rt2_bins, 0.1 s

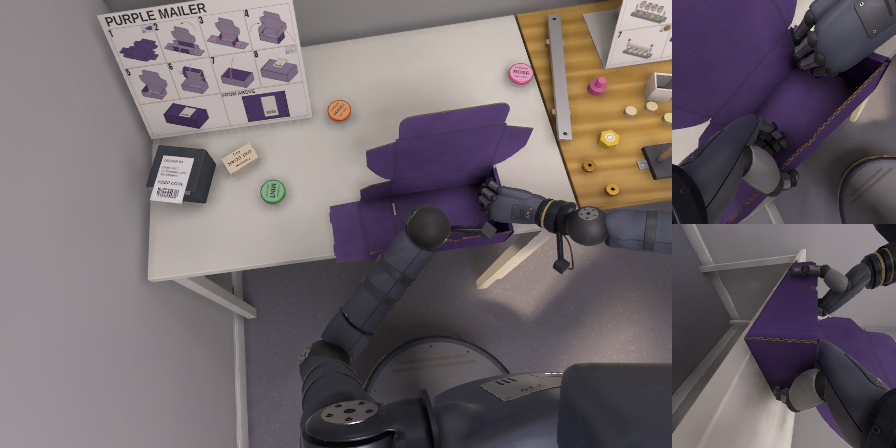R 500 -117 842, 73 3 -68, 4 100 8, 6, tips 13 33 124, 21 54 124, 4 55 126, -13 56 121, -28 59 109. L 414 42 841, -28 3 -96, -94 20 28, 35, tips 15 -20 124, 21 -69 124, 4 -72 123, -12 -73 122, -28 -76 109. Base. Camera 137 198 1772, 35 4 -94, -11 -99 -8

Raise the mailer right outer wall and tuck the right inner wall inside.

0 128 128 127 126 127 129 254 128 128 128 128 128 128 128 128 128 128 128 128 128 128 128 127 128 128 128 128 128 141 128 128 128 128 128 128 128 127 128 128 128 128 128 128 128 128 128 128
